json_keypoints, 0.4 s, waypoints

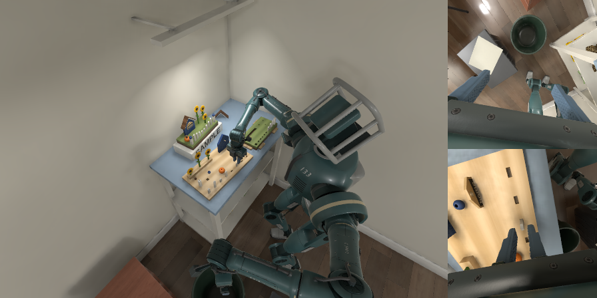R 352 -266 74, 1 0 -100, -69 72 0, 20. L 459 341 239, 0 0 -100, 0 -100 0, 110. Base. Camera 427 508 1060, 0 -66 -75, -100 7 -6
{"right": {"points": [351.5, -266.2, 193.6, 366.0, -280.1, 73.6, 338.4, -251.2, 73.6]}, "left": {"points": [459.3, 340.5, 359.4, 459.4, 275.5, 239.3, 459.3, 405.5, 239.4]}, "base": [0.0, 0.0, 0.000]}

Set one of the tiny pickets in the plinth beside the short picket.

{"right": {"points": [353.9, -265.5, 162.8, 367.7, -279.5, 42.8, 340.1, -250.6, 42.9]}, "left": {"points": [459.2, 340.6, 359.2, 459.3, 275.6, 239.2, 459.2, 405.6, 239.2]}, "base": [-0.2, -0.1, 0.000]}
